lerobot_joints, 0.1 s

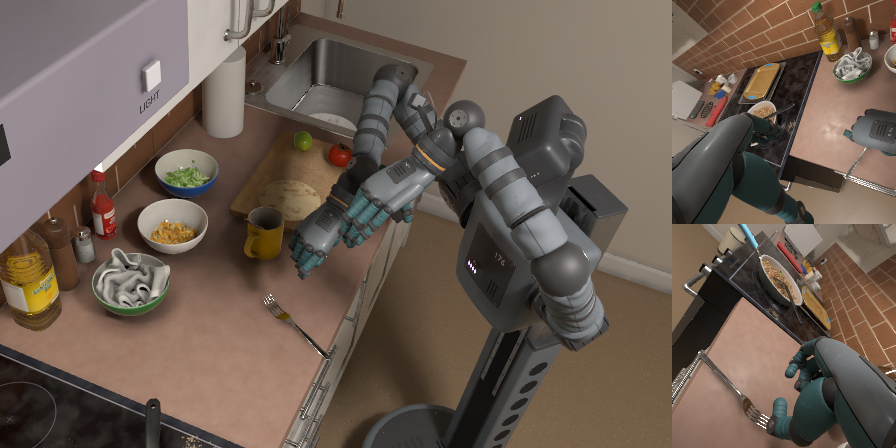R joints -27 124 39 130 81 -39 38, 428 -142 140, 23 -4 -97, 80 58 16, 15, tips 17 26 106, 17 68 108, 6 44 74, -10 40 66, -22 39 59. L joints 144 12 -85 77 104 -102 68, 382 -19 367, 0 0 -100, -100 0 0, 96, tips 15 12 123, 21 -106 124, 4 -106 125, -13 -107 122, -28 -104 102. Torso joints 702. Camera 868 664 1116, -38 -63 -68, -90 41 12
{"right_j1.pos": -27.4, "right_j2.pos": 124.3, "right_j3.pos": 38.7, "right_j4.pos": 129.8, "right_j5.pos": 81.0, "right_j6.pos": -38.5, "right_j7.pos": 38.1, "right_grip.pos": 16, "right_thumb_x.pos": 17.3, "right_thumb_y.pos": 25.5, "right_thumb_z.pos": 106.5, "right_index_x.pos": 17.1, "right_index_y.pos": 68.2, "right_index_z.pos": 107.9, "right_middle_x.pos": 6.2, "right_middle_y.pos": 43.6, "right_middle_z.pos": 73.9, "right_ring_x.pos": -9.9, "right_ring_y.pos": 40.2, "right_ring_z.pos": 65.9, "right_little_x.pos": -21.7, "right_little_y.pos": 38.9, "right_little_z.pos": 59.3, "left_j1.pos": 143.7, "left_j2.pos": 11.5, "left_j3.pos": -85.0, "left_j4.pos": 76.8, "left_j5.pos": 104.3, "left_j6.pos": -101.7, "left_j7.pos": 67.5, "left_grip.pos": 100, "left_thumb_x.pos": 15.0, "left_thumb_y.pos": 12.0, "left_thumb_z.pos": 123.1, "left_index_x.pos": 21.1, "left_index_y.pos": -105.6, "left_index_z.pos": 124.2, "left_middle_x.pos": 4.0, "left_middle_y.pos": -106.2, "left_middle_z.pos": 125.3, "left_ring_x.pos": -12.6, "left_ring_y.pos": -106.9, "left_ring_z.pos": 121.5, "left_little_x.pos": -28.1, "left_little_y.pos": -104.4, "left_little_z.pos": 102.2, "t1.pos": 701.6}

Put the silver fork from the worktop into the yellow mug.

{"right_j1.pos": -37.3, "right_j2.pos": 136.1, "right_j3.pos": 44.0, "right_j4.pos": 127.4, "right_j5.pos": 74.4, "right_j6.pos": -40.3, "right_j7.pos": 60.7, "right_grip.pos": 16, "right_thumb_x.pos": 17.2, "right_thumb_y.pos": 25.5, "right_thumb_z.pos": 106.4, "right_index_x.pos": 16.9, "right_index_y.pos": 67.9, "right_index_z.pos": 107.9, "right_middle_x.pos": 6.2, "right_middle_y.pos": 43.7, "right_middle_z.pos": 74.1, "right_ring_x.pos": -10.0, "right_ring_y.pos": 40.3, "right_ring_z.pos": 65.7, "right_little_x.pos": -21.1, "right_little_y.pos": 39.7, "right_little_z.pos": 58.5, "left_j1.pos": 143.8, "left_j2.pos": 11.4, "left_j3.pos": -85.0, "left_j4.pos": 76.7, "left_j5.pos": 104.3, "left_j6.pos": -101.7, "left_j7.pos": 67.5, "left_grip.pos": 100, "left_thumb_x.pos": 15.0, "left_thumb_y.pos": 12.0, "left_thumb_z.pos": 123.1, "left_index_x.pos": 21.1, "left_index_y.pos": -105.6, "left_index_z.pos": 124.2, "left_middle_x.pos": 4.0, "left_middle_y.pos": -106.2, "left_middle_z.pos": 125.3, "left_ring_x.pos": -12.6, "left_ring_y.pos": -106.9, "left_ring_z.pos": 121.5, "left_little_x.pos": -28.1, "left_little_y.pos": -104.4, "left_little_z.pos": 102.2, "t1.pos": 701.5}
